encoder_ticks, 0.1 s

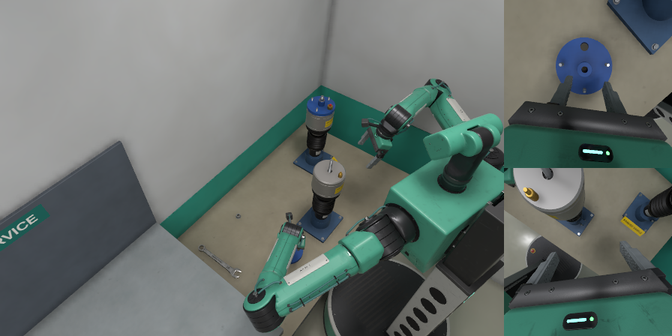R joints 88 31 -68 136 -93 94 41, 392 -38 1024, 23 26 -94, 87 -48 8, 110. L joints 24 80 -62 131 -127 56 14, 368 335 699, 18 -17 -97, -68 -74 1, 54. Torso joints 557. Base. Camera -193 844 2091, 56 -34 -76, -55 -83 -4
3052,2401,1277,3590,993,3119,2519,110,2324,2954,1343,3538,607,2681,2203,54,557,0,0,2048

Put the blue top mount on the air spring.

3052,2402,1277,3591,993,3119,2519,110,2316,2952,1341,3535,587,2677,2223,54,558,0,0,2048
